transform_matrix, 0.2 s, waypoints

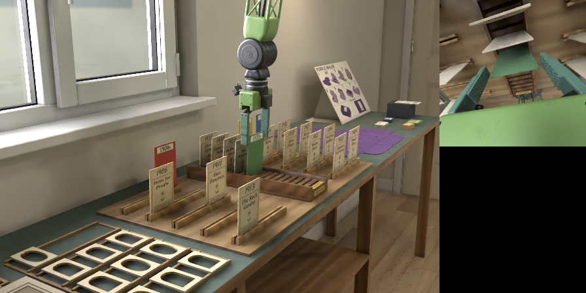R 721 -173 156, 3 -1 -100, -25 -97 0, 104. Camera 326 1229 489, 33 -91 -24, -94 -34 -2
matrix: 0.969 -0.246 0.033 0.721 -0.245 -0.969 -0.012 -0.173 0.034 0.004 -0.999 0.156; gripper: 0.104

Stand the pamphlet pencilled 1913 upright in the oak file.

matrix: 0.969 -0.246 0.033 0.717 -0.246 -0.969 -0.012 -0.159 0.035 0.004 -0.999 0.190
